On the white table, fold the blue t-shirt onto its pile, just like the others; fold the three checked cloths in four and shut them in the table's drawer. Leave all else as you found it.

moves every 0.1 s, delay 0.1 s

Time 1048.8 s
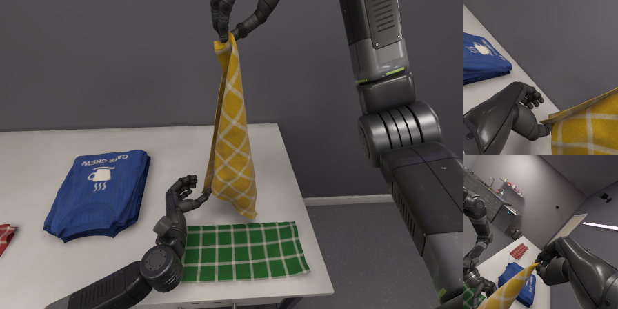C545 R500527344451586489416450480000t515546621i521556624m504555623r487553622l473555609e568557317 L479620338566514574575500433045t515483624i521423626m504424626r488423622l472421609e399620248 E497545

hold
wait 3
L501499498t500497500i500503500m500502500r500502500l500502500
L502499498t501496500i500502500r500505500l500505500
L503499497t501490499i500505499m500503499r500505500
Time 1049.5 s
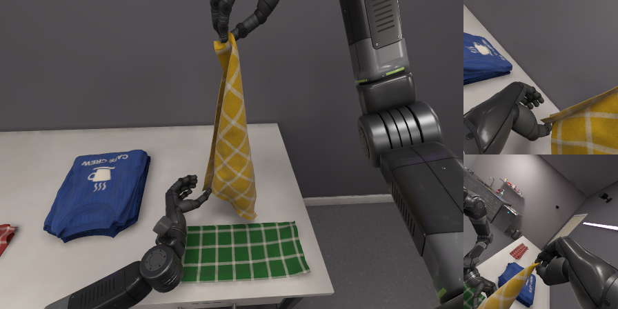C545 R500527344451586489416450480000t515546621i521556624m504555623r487553622l473555609e568557317 L479620338566514574575500433044t515483625i521424626m504424626r488423622l472422609e399620248 E497545

L503499497t500496500i500505500m500505500l500505500
L503499497t500497500i500505500m500505500r500504500
L503499497t500499500i501500500m500501500r500505500l500504500
L503499497t500492498i500503499m500501499
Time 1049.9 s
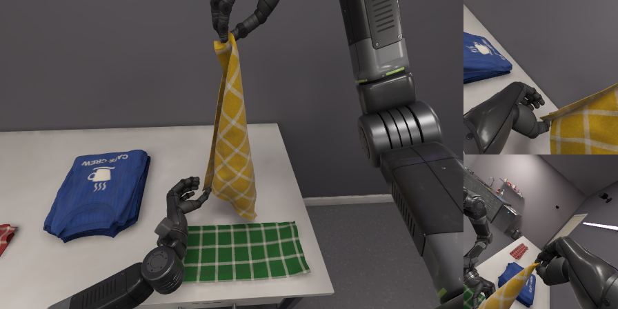C545 R500527344451586489416450480000t515546621i521556624m504555623r487553622l473555609e568557317 L480620338566514574575500433032t515476624i521430625m504429625r488429622l472428609e400620248 E497545

L503499497t500497500i500505500m500505500r500503500l500504500
L503499497t500498500i500503500m500504500r500503500
L503499497t500499501i500503500m500504500r500505500l500505500
L503499497t500498500i500504500m500505500
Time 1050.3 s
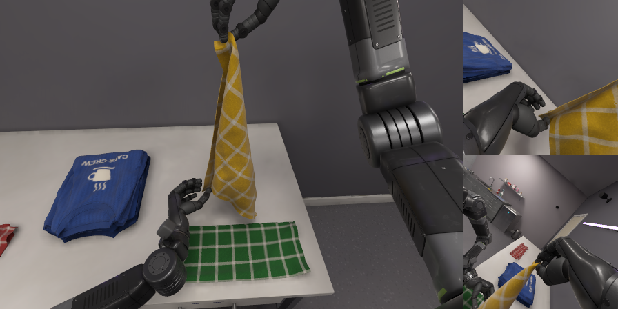C545 R500527344451586489416450480000t515546621i521556624m504555623r487553622l473555609e568557317 L481620337566514574575500433023t515472624i521434625m504433625r488434622l472432609e401621248 E497545

L503498498t500497500r500505500l501505500
L503498498t500496500i500504500m500505500
L503499497i500504500m500505500r500505500l500504500
L502499497t500497500i500504500m500505500
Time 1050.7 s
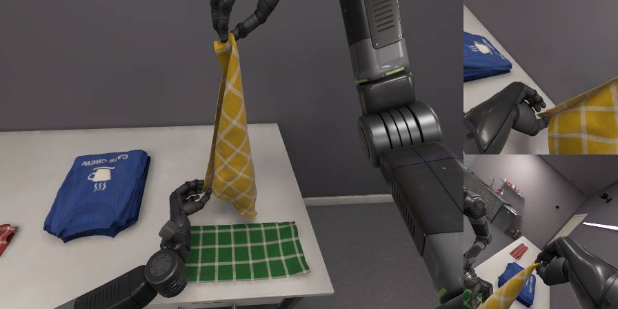C545 R500527344451586489416450481000t515546621i521556624m504555623r487553622l473555609e568557317 L482620336566514574575500433016t515469624i521438625m504439625r488439622l473438609e402621248 E497545

L502499497t499496500i500504500m500505500r500505500l500504500
L503498497i500504500m500505500r500505500l500504500
L503499497t500496500i500504500m500505500r500505500l500504500
Lt500496500i500504500m500505500r500505500l500504500
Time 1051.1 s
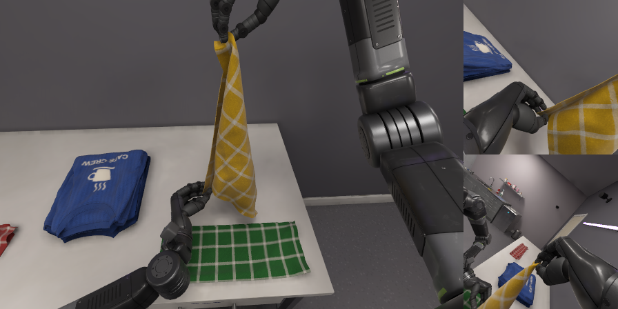C545 R500527344451586489416450480000t515546621i521556624m504555623r487553622l473555609e568557317 L483620335566514574575500433006t515465624i521443625m504445625r488445622l472442609e402622248 E497545

Lt500496500i500505500m500505500r500505500l500504500
Lt500496500i500505500m500505500r500505500l500505500
Lt500495500i500506500l500505500
Lt500493499i500507498
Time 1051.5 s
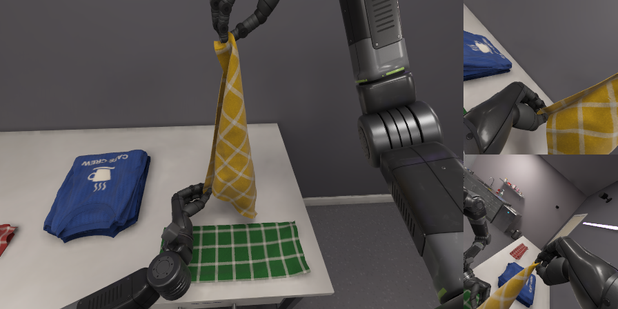C545 R500527344451586489416450481000t515546621i521556624m504555623r487553622l473555609e568557317 L483620335566514574575500433000t515463625i521447626m504450626r487451622l472448609e402622247 E497545

Lt501490497i499506498m500504498l501502500
Lt502482494i499509497m500506497
Lt503476491i498511496m501508496
hold
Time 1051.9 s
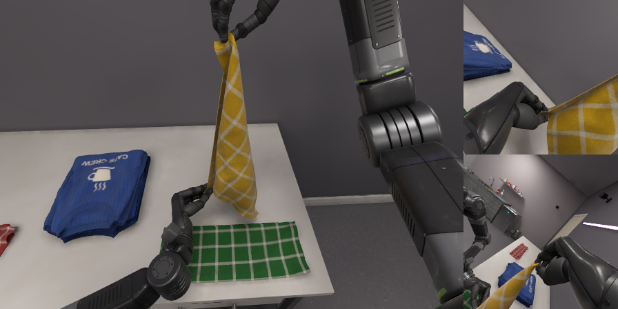C545 R500527344451586489416450480000t515546621i521556624m504555623r487553622l473555609e568557317 L483620335566514574575500433000t514464626i521449626m503451626r488453622l472451609e402622248 E497545

hold
hold
hold
hold
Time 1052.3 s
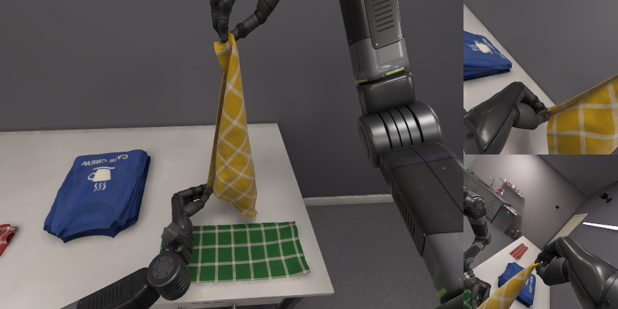C545 R500527344451586489416450480000t515546621i521556624m504555623r487553622l473555609e568557317 L483620335566514574575500433000t514463625i520449626m504452626r488453622l473451609e402622248 E497545

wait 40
R504500500500502499500 L497497501501507500500
R507501501500504499500 L493496504501513499500
R509501502500506499500 L490495505500516499500
R509501502500506500500 L491495504500517499500
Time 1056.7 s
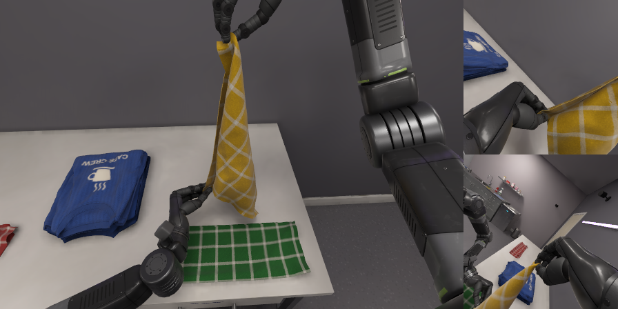C545 R501528345452587490415451483000t515546621i521556624m504555623r487553622l473555609e570557317 L482619336572513568569500427000t514463625i520449626m504452626r488453622l473451609e397619248 E497545

R510501502500506500500 L491494505501517499500
R510502502500506500500 L491495505501516499500
R510502502500506499500 L491495505500516500500
R510501502500506499500 L491495505500517500500
